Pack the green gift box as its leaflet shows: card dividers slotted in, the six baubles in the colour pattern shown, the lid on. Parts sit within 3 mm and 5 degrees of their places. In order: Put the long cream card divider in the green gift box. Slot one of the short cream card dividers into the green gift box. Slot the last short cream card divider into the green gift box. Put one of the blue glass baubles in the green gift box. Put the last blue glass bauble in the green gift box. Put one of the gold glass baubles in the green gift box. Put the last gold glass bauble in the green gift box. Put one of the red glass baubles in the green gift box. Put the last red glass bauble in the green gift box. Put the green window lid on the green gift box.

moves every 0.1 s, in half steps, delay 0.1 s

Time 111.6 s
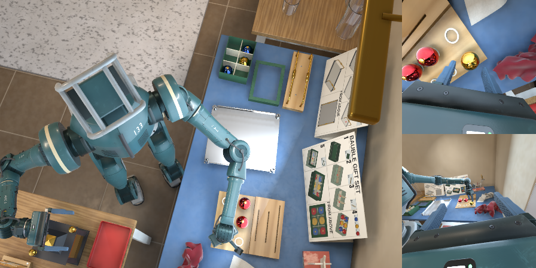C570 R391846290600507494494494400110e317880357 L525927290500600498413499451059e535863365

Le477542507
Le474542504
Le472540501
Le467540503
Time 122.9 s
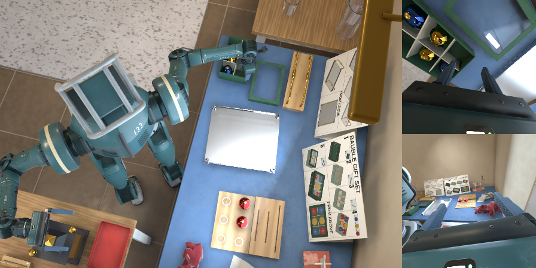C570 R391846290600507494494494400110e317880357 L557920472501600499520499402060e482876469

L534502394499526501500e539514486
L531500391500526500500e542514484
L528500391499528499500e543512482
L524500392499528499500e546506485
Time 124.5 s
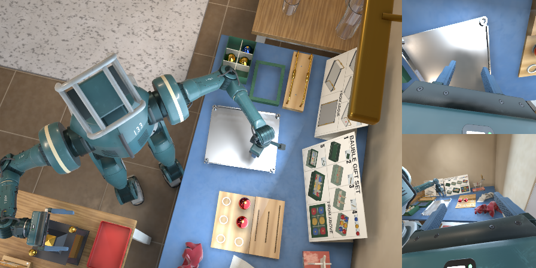C570 R391846290600507494494494400110e317880357 L565920377500600499441500419060e532873445

L476500390497526500500e537514418
L473500390497526500500e527520414
L472500391497526500500e518522406
L467500392497526500500e508526401
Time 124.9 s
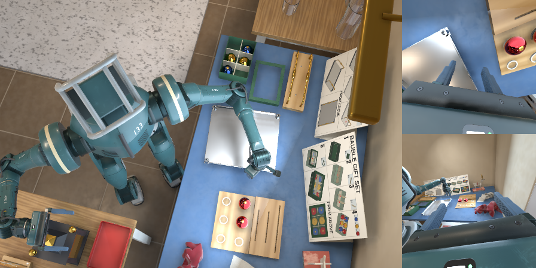C570 R391846290600507494494494400110e317880357 L560920354501600499426500432060e539877426

L465500392497526500500e509514403
L464506395500526500500e509504406
L468512405499524499500
L478526437497516500500
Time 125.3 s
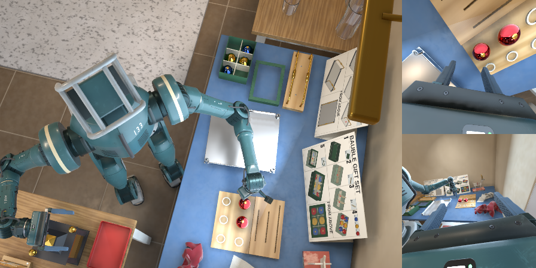C570 R391846290600507494494494400110e317880357 L552922332501600499415500447060e540879406

L489538470
L495528491500502500500
L499510499
hold
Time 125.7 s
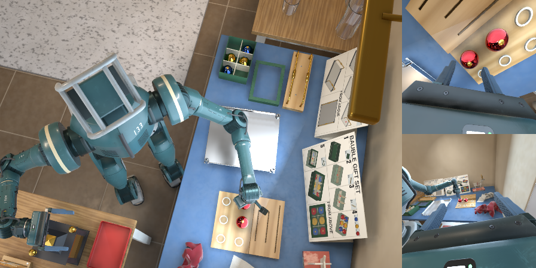C570 R391846290600507494494494400110e317880357 L551927327501600499413500450060e538881402

hold
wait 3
L501518499499500501500
L502536496
L500542497
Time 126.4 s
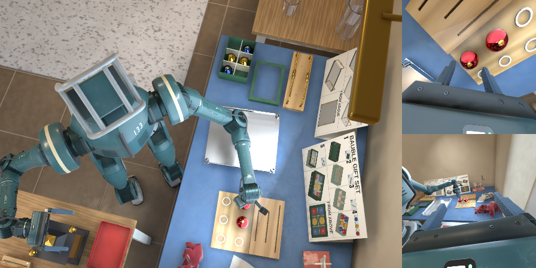C570 R391846290600507494494494400110e317880357 L551929327500600498413499450060e537881402

L500534497
L500518500
L501506501500500500500
hold
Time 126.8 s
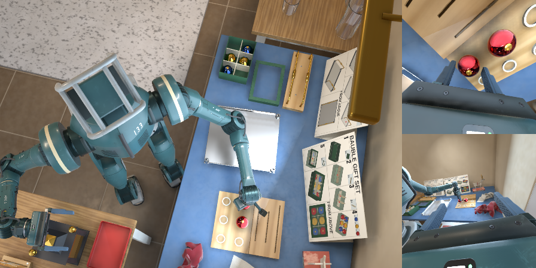C570 R391846290600507494494494400110e317880357 L551935327500600498413499450060e536883402

L500500500500500500497
hold
L500500500500500500497
L500500500500500500497
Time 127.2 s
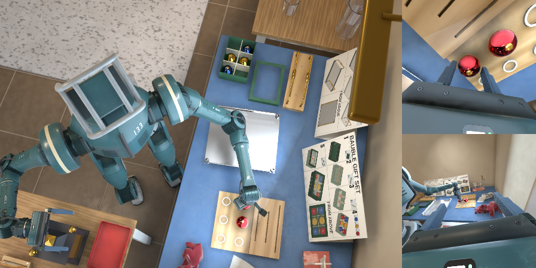C570 R391846290600507494494494400110e317880357 L551935327500600498413499450055e536883402

L500500500500500500497
L500498500500500500497
L500500500500500500497
L501500499
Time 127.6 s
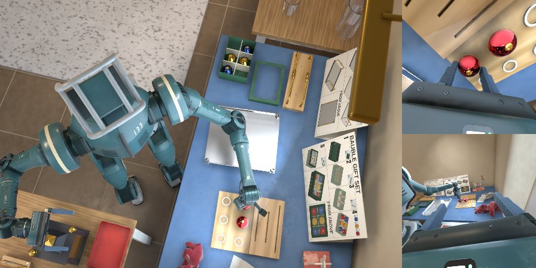C570 R391846290600507494494494400110e317880357 L551935327500600498413499450051e536883402

L501496499500500500497
L500480500
L500456500
L501428501
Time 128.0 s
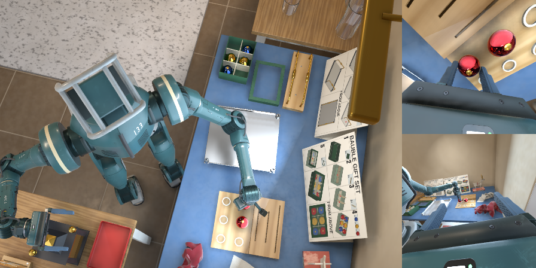C570 R391846290600507494494494400110e317880357 L551932327500600498413499450051e537881402

L504410507500498500500
L514418533501490501500e533460527
L524438562501482501500e539448559
L531468585500476500500e534444588
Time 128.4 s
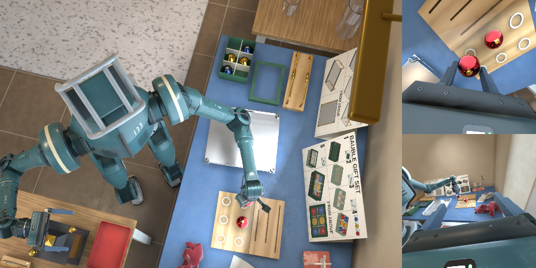C570 R391846290600507494494494400110e317880357 L553915332500600498416499446051e544873408

L533492599500472500500e522446602
L533502602501470501500e509448602
L532502601501470501500e499448598
L526502595500474500500e495444588
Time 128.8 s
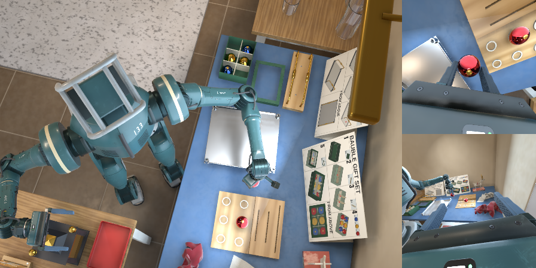C570 R391846290600507494494494400110e317880357 L560913353500600498429499430051e547861430

L521502586500478500500e486460577
L518502583501478501500e472486568
L518502589503474500500e455514567
L518502597501472499500
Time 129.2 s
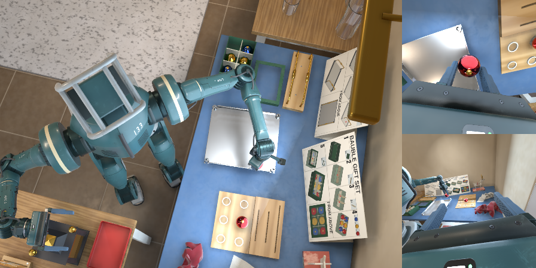C570 R391846290600507494494494400110e317880357 L565913371500600498442498418051e541858446

L514502606501470499500
L513504610503470500500
L511504611503470500500
L506504611503470500500
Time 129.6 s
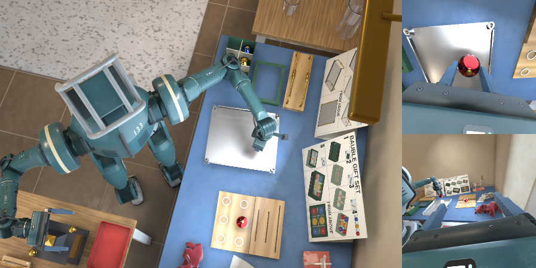C570 R391846290600507494494494400110e317880357 L568913393501600498462498408051e525864460

L501504612503468500500e424524541
L497504610503468500500e425526533
L496506609503470500500
L491506610501470501500
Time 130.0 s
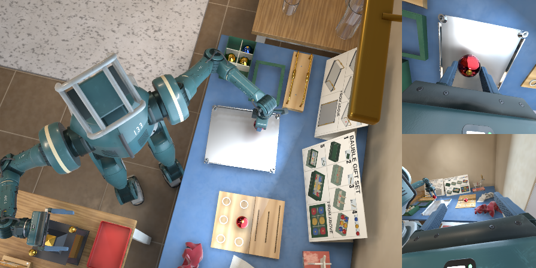C570 R391846290600507494494494400110e317880356 L569913417502600499484499401051e509868468

L489504610501470501500
L486502607501470499500
L482502605501470499500
L479504605501470501500
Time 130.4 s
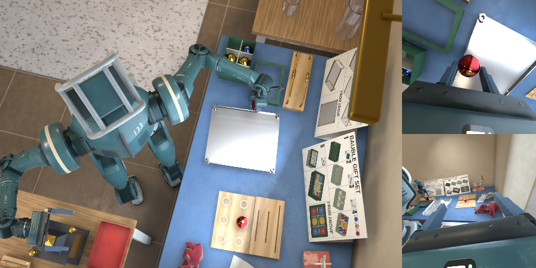C570 R391846290600507494494494400110e317880356 L566914440502600499506499400051e496868473

L478504606501470501500
L475502603501470499500e450508502
L472500603501470499500e453510499
L468502602500472500500e462500502
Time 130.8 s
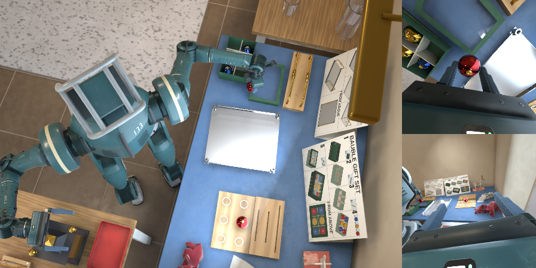C570 R391846290600507494494494400110e317880357 L561915463502600499529499404051e485868475

L468502602501472501500e468508497
L470506592503474500500e476516492
L478516563501482499500e485512492
L487520536500490500500e490506495
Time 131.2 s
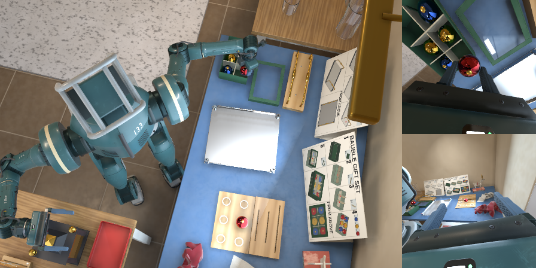C570 R391846290600507494494494400110e317880357 L555916484502600500547499412051e479870474

L495514515
hold
L501500499503500500500
hold
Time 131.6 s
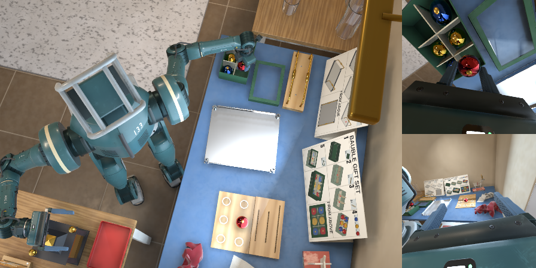C570 R391846290600507494494494400110e317880357 L554918487502600500550499413051e479871473

hold
hold
hold
L499522496499502501500
L499544493
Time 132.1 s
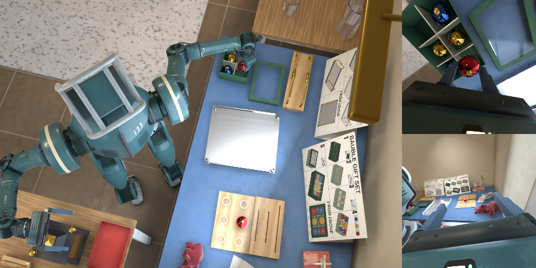C570 R391846290600507494494494400110e317880357 L554919487502600501550500413051e479871473

L499548496499500501500
L499540499
L500524500
L500510500
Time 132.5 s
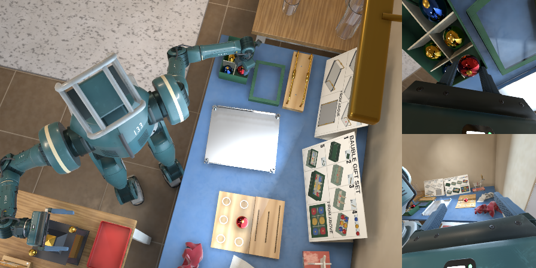C570 R391846290600507494494494400110e317880357 L553928486500600500549500413051e479874471

hold
hold
L500498500
hold
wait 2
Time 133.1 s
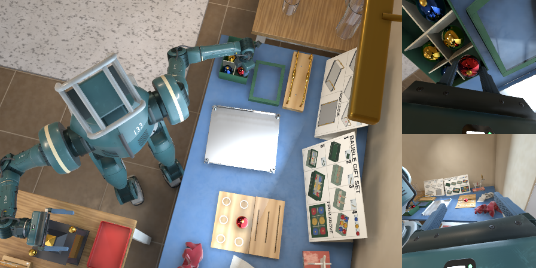C570 R391846290600507494494494400110e317880357 L554929486501600500549500413051e479874471

L500510500
L500522500499500501500
L499526501
L500526500
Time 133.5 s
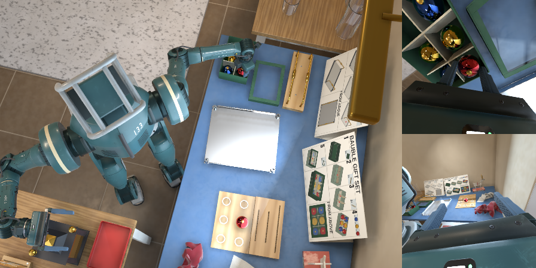C570 R391846290600507494494494400110e317880357 L553932486500600499549499413051e480874471

L500524500
L500522500
L500512500
L500504500500500500503
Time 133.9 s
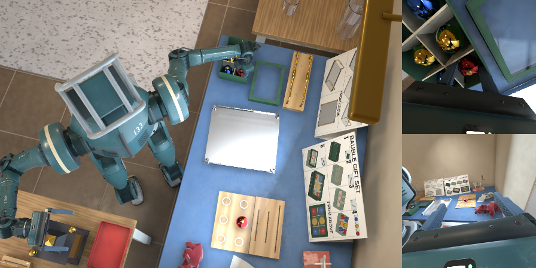C570 R391846290600507494494494400110e317880357 L554937486500600499549499413051e480876470

hold
L500498500
L500486500e497502500
L500470500e497498503
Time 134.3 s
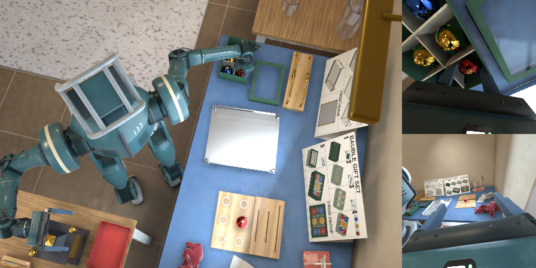C570 R391846290600507494494494400110e317880357 L554935486500600499549499413054e480876470

L500462500
L501456499
L505446485500504500500
L512438465499508499500
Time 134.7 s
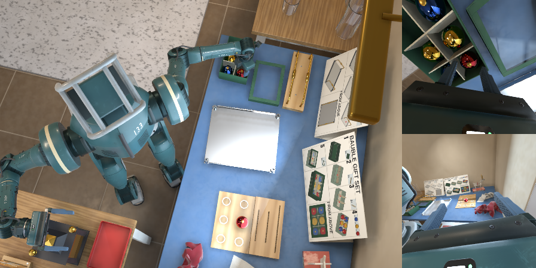C570 R391846290600507494494494400110e317880356 L554926485500600499548499413054e479873472

L519458434500516500500
L527486408500522500506e525510491
L532500395500526500500e532518485
L531502394500526500500e538516485
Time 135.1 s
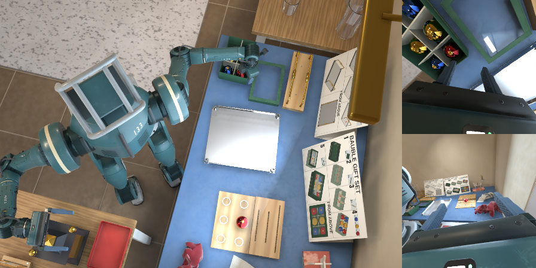C570 R391846290600507494494494400110e317880357 L559920467501600500535499406060e484874471

L525502394499526501500e542514487
L524500392499526501500e543512485
L523500391499526499500e546512483
L521500392499526499500e549510480
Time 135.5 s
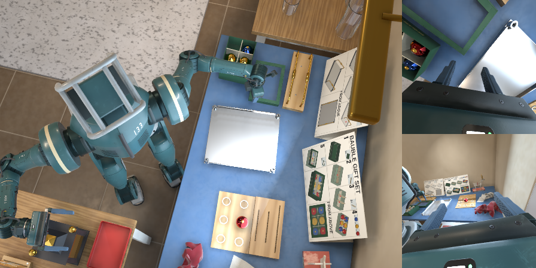C570 R391846290600507494494494400110e317880357 L564920444501600500516499401060e493877468

L517502393499526501500e554510476
L514500393499528501500e558504477
L511500390500528500500e564484488
L509500390499528499500e569480484
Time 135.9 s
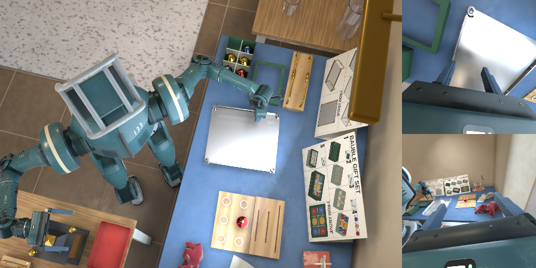C570 R391846290600507494494494400110e317880357 L568920420500600500495500400060e506876463

L504502391499528499500
L503500390497526500500
L501500391499526501500
L497500392500528500500
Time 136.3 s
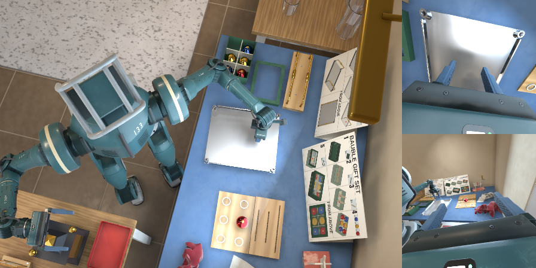C570 R391846290600507494494494400110e317880357 L568920396501600499475500403060e521875455

L494500392500528500500
L491500392497528500500e557496435
L487500390497528500500e550502428
L486500389497528500500e544506420
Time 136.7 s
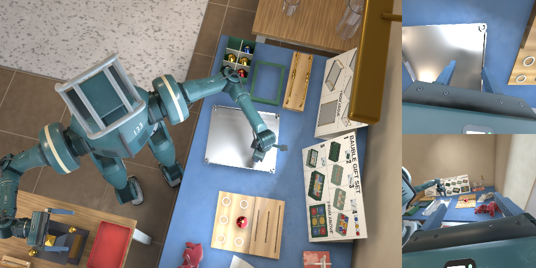C570 R391846290600507494494494400110e317880357 L566920373501600500455500411060e534873441

L483500389499526501500e534512413
L479500390499526501500e522520408
L474500391497528500500e511524404
L472502391497528500500e502522401
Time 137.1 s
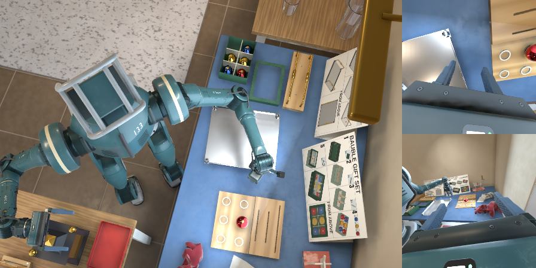C570 R391846290600507494494494400110e317880356 L562920349501600499438500421060e540877421

L470500392497528500500e499516401
L469500394497528500500e503500405
L464500395499528499500e499494406
L463500396499526499500
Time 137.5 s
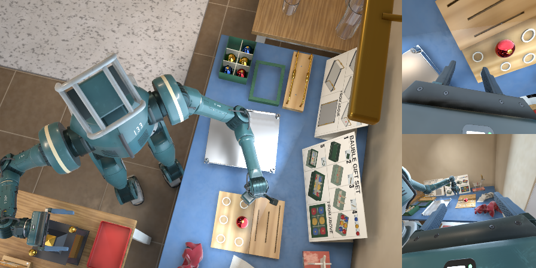C570 R391846290600507494494494400110e317879357 L555920326501600499423500436060e540878400

L463506399499526501500
L466512409499524501500
L478526439499516499500
L489536473499506499500
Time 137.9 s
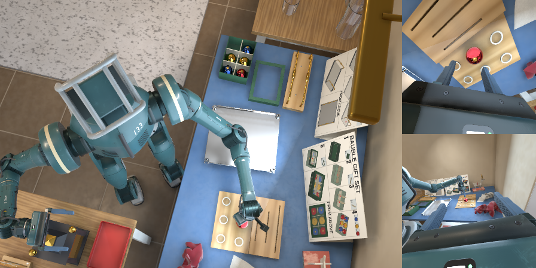C570 R391846290600507494494494400110e317879357 L548923308501600499414500450060e535877382

L496528493
hold
hold
hold
hold
